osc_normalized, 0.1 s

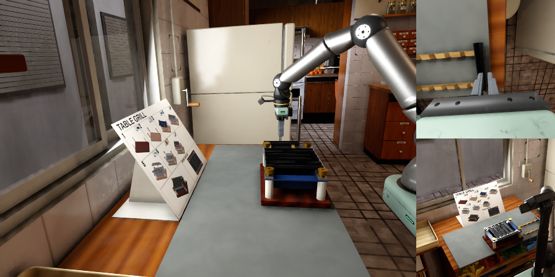R 460 -335 72, 0 0 -100, 1 -100 0, 9. Base. Camera 568 865 410, 17 -94 -29, -98 -17 -5

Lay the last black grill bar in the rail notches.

[-0.001, 0.002, -0.028, 0.000, 0.000, 0.000, 0.82, 0.000, 0.000, 0.000]
